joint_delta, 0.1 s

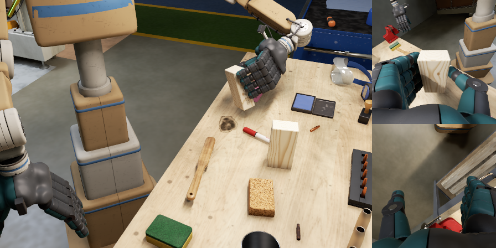R joints 51 12 45 14 -95 -85, 662 -241 67, 0 0 -100, 0 100 0, 156, tips 0 -96 181, 43 93 184, 14 93 184, -14 93 184, -43 93 184. L joints -6 60 69 -55 94 142, 342 452 129, 12 -89 -44, -96 1 -27, 64, tips 0 46 180, 43 -43 184, 14 -43 184, -14 -43 184, -43 -43 184. Torso joints 688. Camera 1281 -123 715, -76 30 -58, 37 93 -1

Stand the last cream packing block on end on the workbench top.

R500500501500500500500 L490488474539489546485t500472493i500514497m500514497r500513498l500513498
